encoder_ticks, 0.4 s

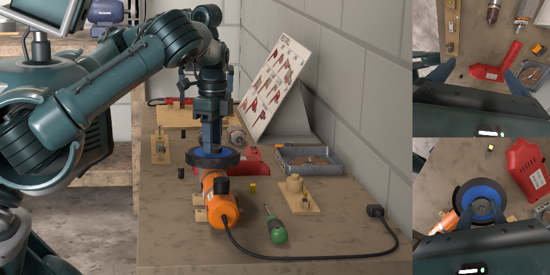R joints 125 -13 -111 78 -49 73 103, 375 141 911, 1 0 -100, 43 90 0, 38. L joints 134 77 -111 111 107 -108 -53, 363 385 968, -1 0 -100, 100 6 -1, 110. Torso joints 253. Base. Camera 337 -1363 1367, 2 96 -28, 100 -1 1
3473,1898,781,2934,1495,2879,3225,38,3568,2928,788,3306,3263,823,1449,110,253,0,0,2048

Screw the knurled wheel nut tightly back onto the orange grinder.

3557,1867,695,2940,1621,2817,3717,32,3570,2928,789,3305,3264,822,1449,110,252,0,0,2048
